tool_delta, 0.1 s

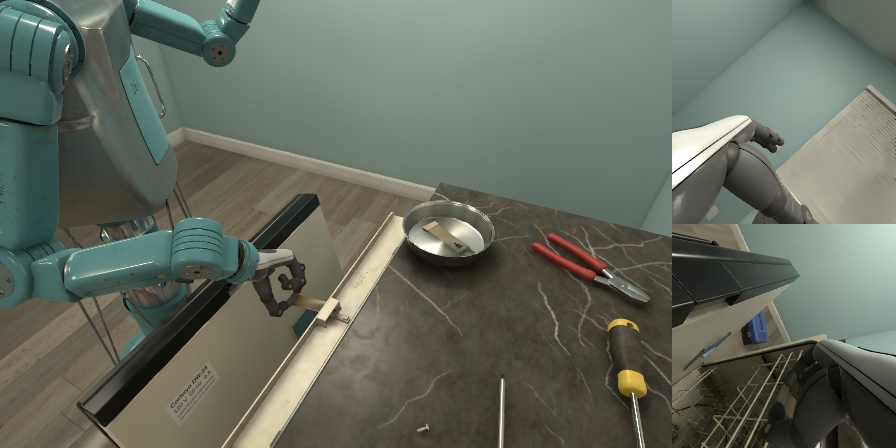R -97 554 479, 36 91 -19, 48 0 88, 15, tips 17 26 107, 17 66 108, 6 45 62. L -14 39 1032, 28 -9 -95, -95 8 -29, 96, tips 15 12 123, 21 -106 124, 4 -106 125. Camera 546, -3 62 78, 100 4 0

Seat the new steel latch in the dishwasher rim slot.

R483500507500495500485t500504497i501493497m500499501 L500500500
